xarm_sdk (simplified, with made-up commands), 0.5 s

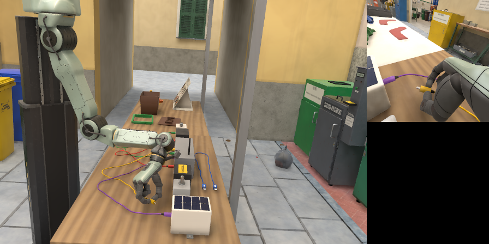R 590 149 38, 40 -5 -92, -9 -100 1, 1, tips 23 41 128, 27 67 130, 8 54 77, -14 51 68. Base. Camera 1423 -450 697, -71 64 -29, 65 76 7
arm.set_servo_cartesian([590.1, 149.1, 37.8, 179.4, -23.6, -5.1])
arm.set_gripper_position(5)
arm.move_thumb(22.6, 40.9, 128.3)
arm.move_index(27.3, 67.4, 129.9)
arm.move_middle(8.1, 53.8, 77.0)
arm.move_ring(-13.6, 50.6, 68.5)
base.move(0.0, 0.0, 0.0)

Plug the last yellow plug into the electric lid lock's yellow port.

arm.set_servo_cartesian([567.0, 180.0, 56.3, 179.1, -23.7, 30.5])
arm.set_gripper_position(0)
arm.move_thumb(25.6, 62.9, 116.3)
arm.move_index(28.3, 47.4, 117.9)
arm.move_middle(8.2, 53.8, 75.9)
arm.move_ring(-13.6, 50.6, 68.1)
base.move(0.1, 0.0, 0.0)
